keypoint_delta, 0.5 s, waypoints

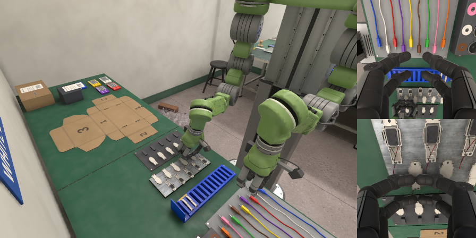R 59 618 595, -12 98 13, -77 0 -64, 0, tips 19 -9 130, 18 7 130, -18 10 130, -18 -6 131. L 224 473 339, 0 100 0, -75 0 -66, 18, tips 18 17 147, 18 -17 146, -18 -17 146, -18 17 146. Base. Camera 636, 1 59 81, 100 -2 0

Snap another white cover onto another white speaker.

R504524503504500503497500497t500504500i500498500m500495500r500502500 L501500500496499498503499504t500500500i500500500m500500500r500500500 B500500500
